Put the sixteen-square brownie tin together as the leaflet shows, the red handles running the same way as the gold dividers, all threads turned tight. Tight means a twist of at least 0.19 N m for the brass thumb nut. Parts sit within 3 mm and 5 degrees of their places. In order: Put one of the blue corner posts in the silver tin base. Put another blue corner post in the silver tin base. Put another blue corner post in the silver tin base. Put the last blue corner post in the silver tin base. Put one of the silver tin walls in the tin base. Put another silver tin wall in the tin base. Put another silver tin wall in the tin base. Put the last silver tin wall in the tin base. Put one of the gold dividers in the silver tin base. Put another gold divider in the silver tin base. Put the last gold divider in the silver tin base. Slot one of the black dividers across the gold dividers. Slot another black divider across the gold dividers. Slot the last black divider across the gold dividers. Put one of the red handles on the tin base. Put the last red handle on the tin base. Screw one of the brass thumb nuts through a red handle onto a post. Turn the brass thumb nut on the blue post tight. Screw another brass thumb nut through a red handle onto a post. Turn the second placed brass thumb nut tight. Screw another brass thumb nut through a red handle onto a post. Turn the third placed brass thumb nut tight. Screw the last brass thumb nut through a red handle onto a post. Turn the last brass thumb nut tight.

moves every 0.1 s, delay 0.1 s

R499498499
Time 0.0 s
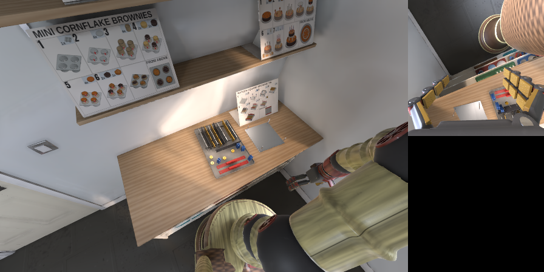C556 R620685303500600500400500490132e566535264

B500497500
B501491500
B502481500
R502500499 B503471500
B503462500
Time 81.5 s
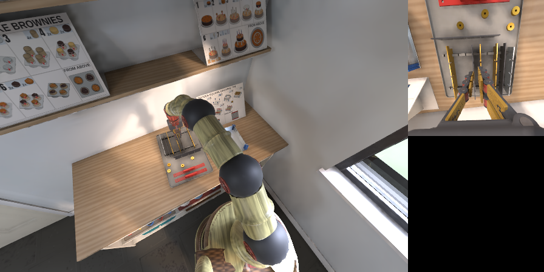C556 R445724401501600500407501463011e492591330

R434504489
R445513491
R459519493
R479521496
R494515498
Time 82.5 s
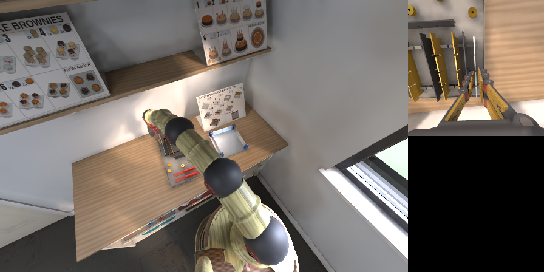C556 R420734397500600500408500462011e478608328

hold
R503498499
R504497499
hold
hold
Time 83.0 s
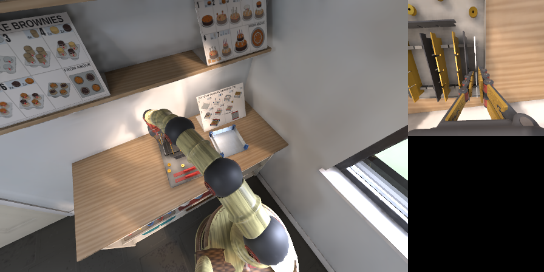C556 R421734398500600500408500462011e479608328

hold
R501510499
R501522499
R502527498
R501519500500500500489
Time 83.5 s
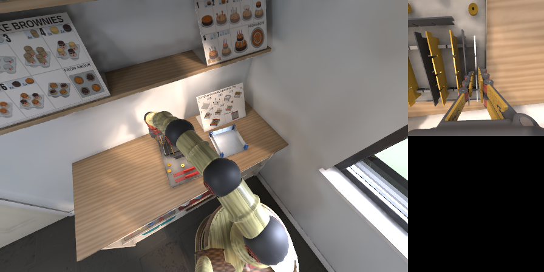C556 R421742397500600500408500462011e478614329

R501509499
hold
hold
hold
hold
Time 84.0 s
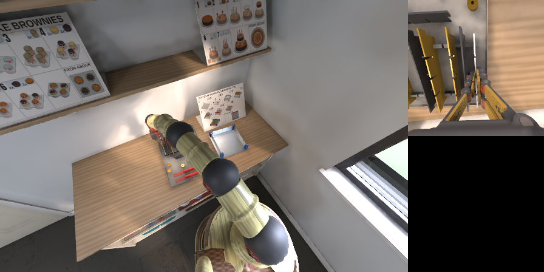C556 R421745397500600500408500462003e478616330

hold
hold
hold
hold
R502487499
R502476499
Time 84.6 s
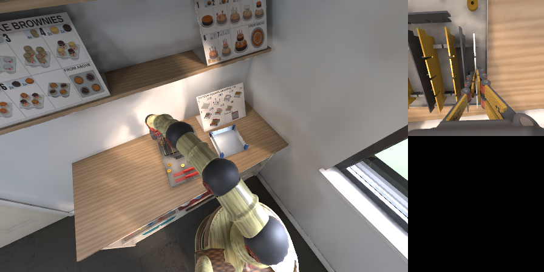C556 R421745397501600500408500462002e478615329

R501465500
R502462498
R502457498500498500500
R507455498500495500500
R528461497499490500500
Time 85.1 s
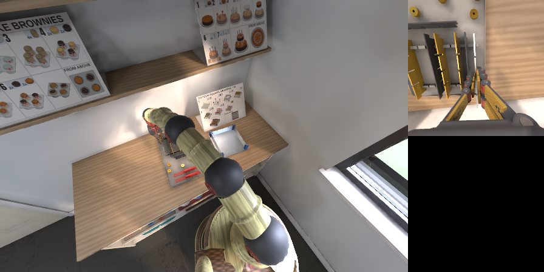C556 R421727397500600501408500460002e481600327

R552472495499486500500
R568485493499483500500
R572492493500481500500
R571498493499479499500
R570499493500478498500
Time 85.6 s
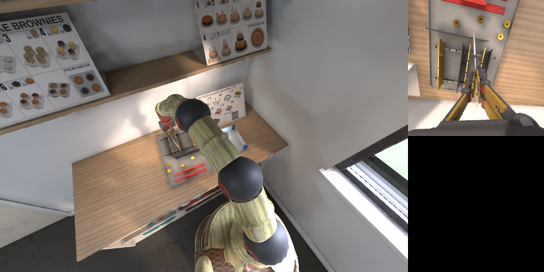C556 R449717395498600501423499436002e497580325

R570499493500477498500
R571498493500476499500
R571498493499475499500
R571499493500474499500
R571499493500474499500
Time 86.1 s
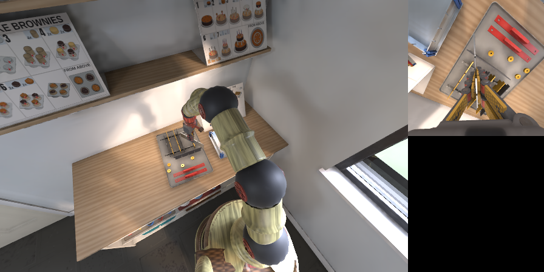C556 R485717392499600500457500410002e516570324

R571498493500475499500
R571498493500476499500
R571499493500476499500
R571499493500477499500
R571499494500478499500
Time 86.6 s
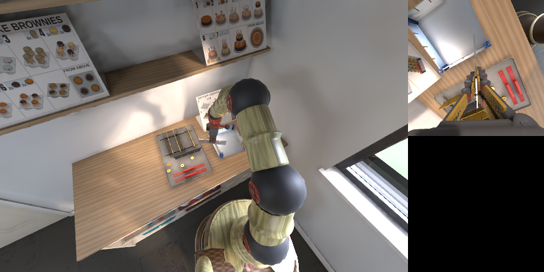C556 R521718389499600500501500400002e535565323

R571502494500480499500
R568508494500483499500
R554517495500486499500
R537525497500489499500
R518525498500493498500
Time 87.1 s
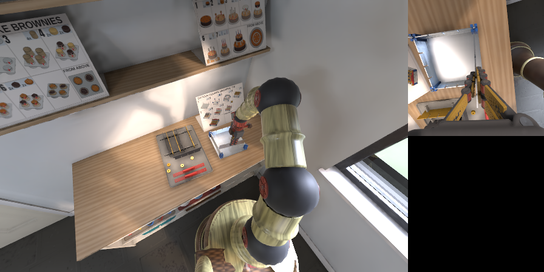C556 R552723386498600500532500405002e550569326

R505518500
R499508500501499499500
hold
hold
hold
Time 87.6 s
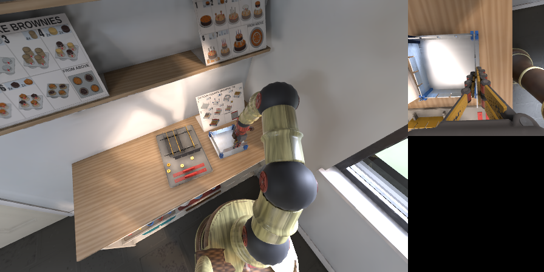C556 R555730386500600500536500407002e552572328

hold
hold
R499499499
hold
hold
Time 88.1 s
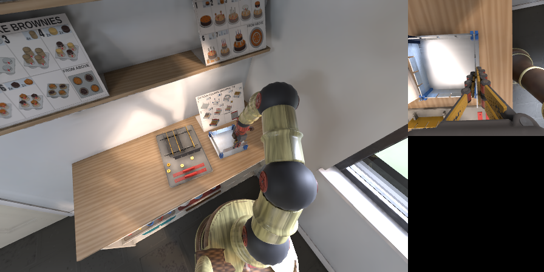C556 R555730386500600500536500407002e551572328

hold
R500499499
R500501499
R500502499
R500503499
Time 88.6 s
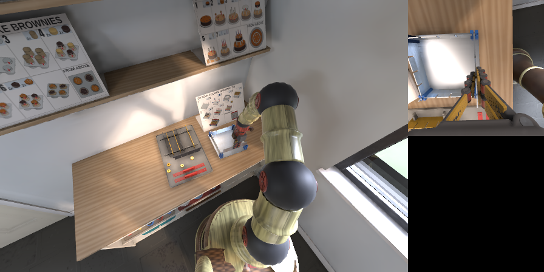C556 R555731386500600500536500407002e551573328

R500503499
R500504498
R500503499
R500501499
hold
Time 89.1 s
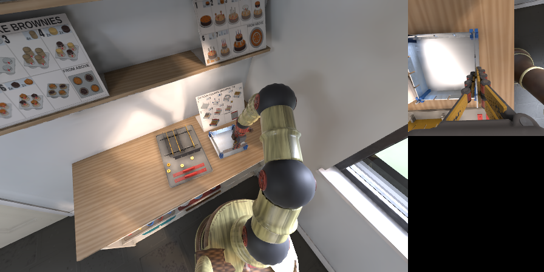C556 R555733386500600500536500407002e551574329

hold
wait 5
R500504498
R501510498
R501516499
R500517500
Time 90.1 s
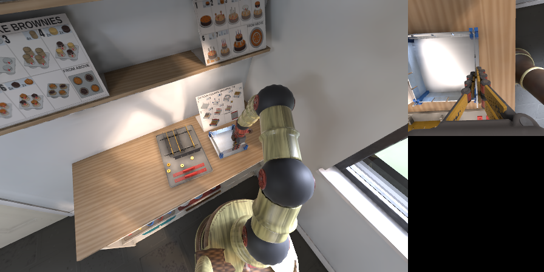C556 R555737386500600500536500407002e552577331

R500516499
R500513498
R501509499
R500506499
hold
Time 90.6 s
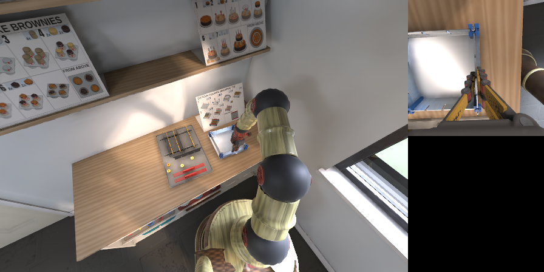C556 R555745386500600500536500407002e552583334

R500500498
hold
hold
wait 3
R500499498500500500510
R500499498500500500507
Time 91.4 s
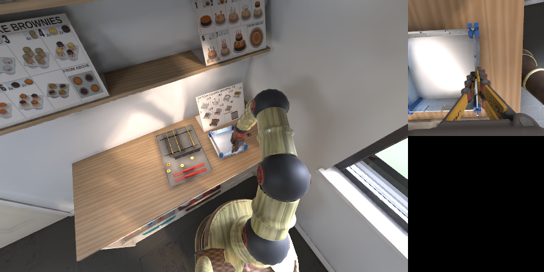C556 R555745386500600500536500407002e552583334

hold
hold
hold
hold
hold
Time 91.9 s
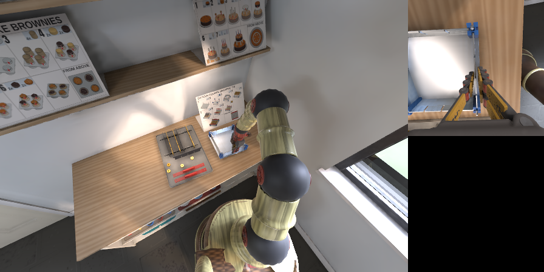C556 R555745385500600500536500407013e552583334

hold
R501488500
R501477499
R500466500500501500500
R497462499500504500500
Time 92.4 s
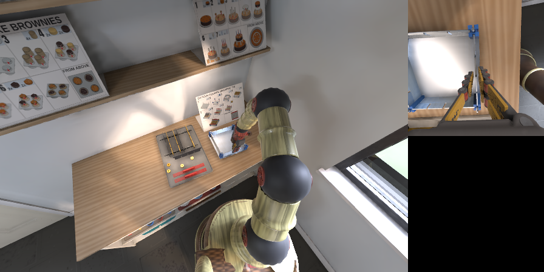C556 R555739385500600500536500407013e551577331

R482462506500511500500
R464467513499518500500
R446479520499524500500
R437490524500529500500
R434497524500533500500
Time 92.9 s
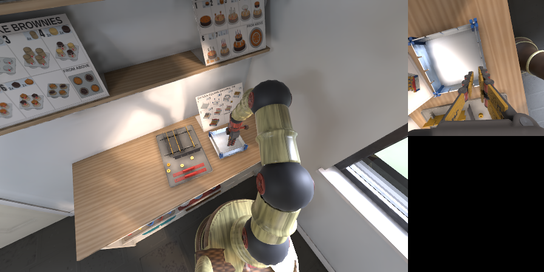C556 R538724392500600500507500400013e539571329

R435498523500536501500
R435498523500537501500
R436499523500537501500
R435499524501537501500
R435499524501536501500
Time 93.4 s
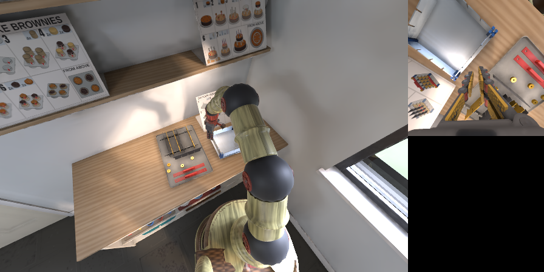C556 R505724405501600499446500416013e521580334

R436501524501533501500
R439505522501530501500
R450514518501524501500
R464521513501518501500
R482521507500511502500
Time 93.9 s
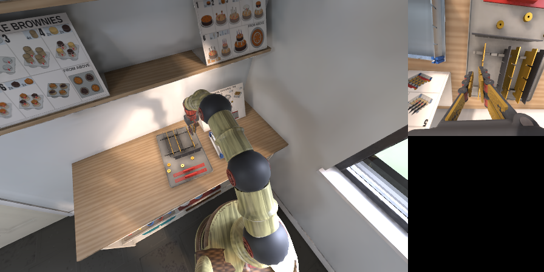C556 R475728416501600500411501455013e507596339

R495515502501506502500
R502507500
hold
hold
hold
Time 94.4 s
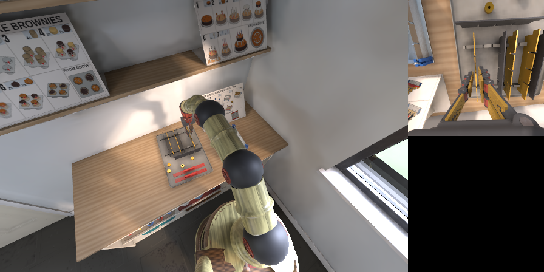C556 R472734417500600500407500462013e505599340

hold
hold
R502498499
hold
hold
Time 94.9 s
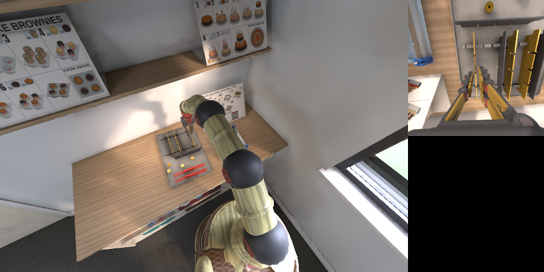C556 R472735417500600500407500462013e506599340

hold
R502510499
R503521499
R503526498
R501519499500500500487
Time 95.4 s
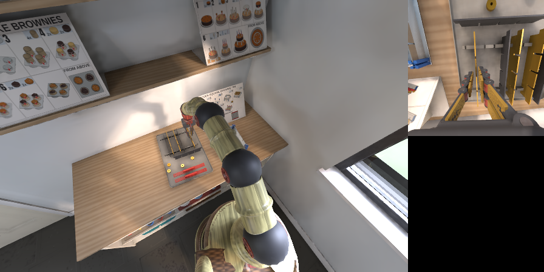C556 R472742417500600500407500462013e505605342

R501509498
R501501498
hold
hold
hold
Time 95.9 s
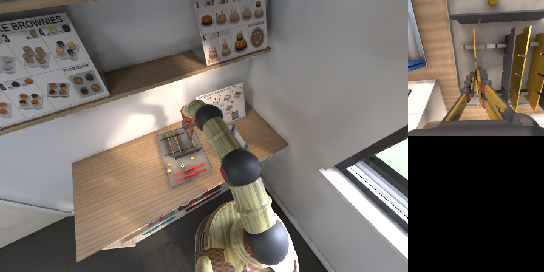C556 R472745417500600500407500462003e505607342

hold
hold
hold
hold
R501488499
R501477499
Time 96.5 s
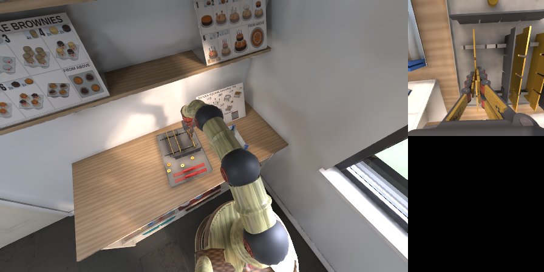C556 R472744417500600500407500462002e505606342

R501465499
R502461498
R502456498
R507455498
R529462494
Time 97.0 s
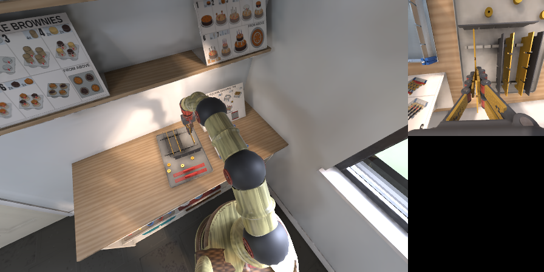C556 R473724417500600500407500462002e507592338

R552473489
R568486485
R571493484499501500500
R571498484
R569499485
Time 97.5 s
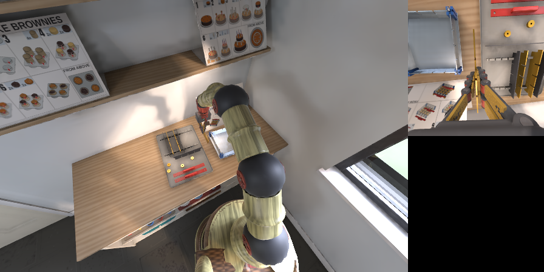C556 R504718410499600500407499463002e524577334

R569502485
R566507485
R554517488500501499500
R537525491
R518525495
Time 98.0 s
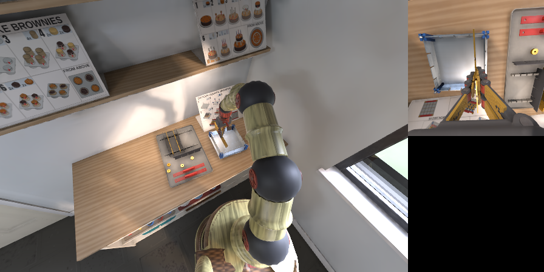C556 R533724404499600500407499464002e539576334

R506518499
R500508499
hold
R500497499
hold
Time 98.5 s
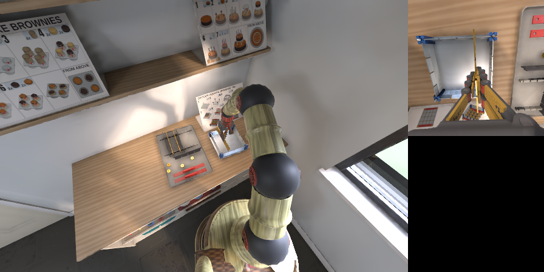C556 R535730404500600500407500464002e540579335

hold
R500500500
R500502499
R500504499
R501504498
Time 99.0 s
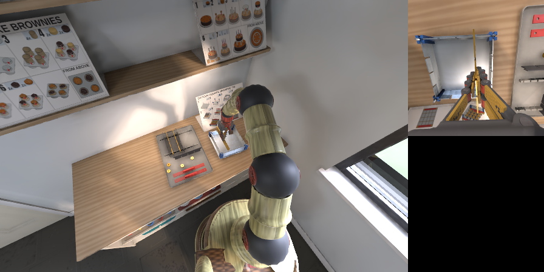C556 R534731404500600500407500464002e539580336

R501503499
R501503499
R501504499
R501504498
R501504499
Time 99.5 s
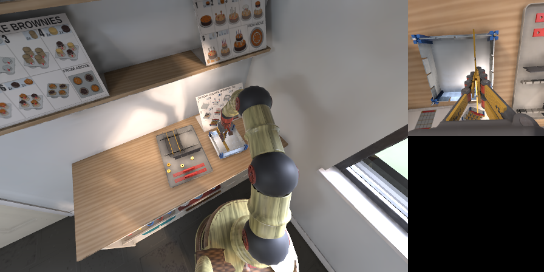C556 R535734404500600500407500464002e539582337

R501503499
R501503499
R501503500
R500504500
R500504499
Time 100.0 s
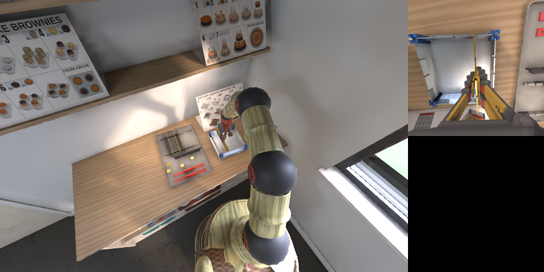C556 R535737404500600500407500464002e539585338

R501504498
R501503499
R501503499
R501503499
R501504499
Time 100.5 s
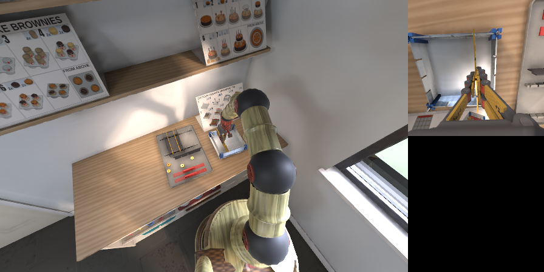C556 R535740404500600500407500464002e539587339

R501504499
R501504499
R501503499
R501503499
R500504499
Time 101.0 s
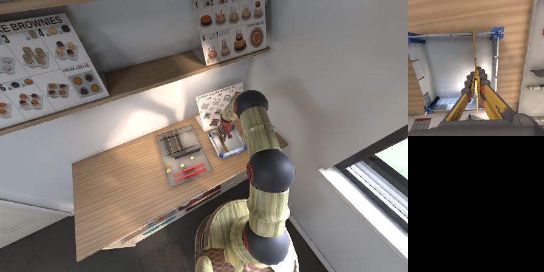C556 R535743404500600500407500464002e539589340

R500504499
R501503499
R501501499
hold
hold
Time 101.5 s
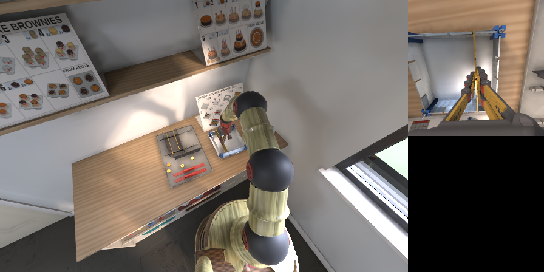C556 R535745404500600500407500464002e539590341

R501499499500500500510
R501499499500500500507
hold
hold
hold
hold
